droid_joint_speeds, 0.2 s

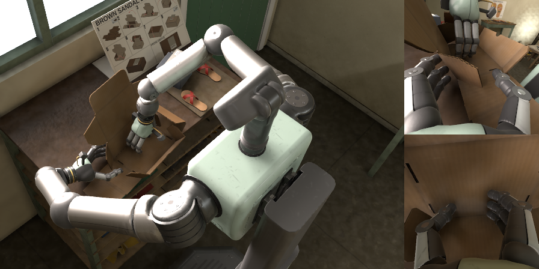R joints 91 17 -121 91 -55 -5 67, 535 -73 862, 10 5 -99, -12 99 3, 60, tips 0 -40 145, 23 38 147, 0 38 147, -23 38 146. L joints 61 27 -101 46 -33 75 111, 536 76 881, -26 -94 -20, -96 27 0, 85, tips 0 50 145, 23 -62 147, 0 -52 147, -23 -50 147. Torso joints 814. Base. Camera -224 608 2348, 34 -47 -81, -74 -67 8

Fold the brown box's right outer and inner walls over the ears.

[0.00, 0.00, 0.00, 0.00, 0.00, 0.00, 0.00, 0.52, 0.000, 0.000, 0.000, 0.000, 0.000, 0.000, 0.000, 0.000, 0.000, 0.000, 0.000, 0.000, 0.18, -0.44, -0.73, -0.69, 0.25, 0.80, -0.01, 0.14, 0.000, 0.035, 0.001, 0.000, -0.016, 0.005, 0.000, -0.036, 0.000, 0.000, -0.031, 0.001, 0.000, 0.000, 0.000, 0.00]
